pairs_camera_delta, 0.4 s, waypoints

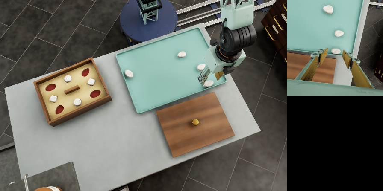R 308 -82 1089, 0 33 94, 95 -31 10, 70. Camera 1083, -2 -33 -94

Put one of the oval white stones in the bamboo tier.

position x=+6 y=+12 z=+36 rotation rx=-0.2 ry=+1.0 rz=+0.0
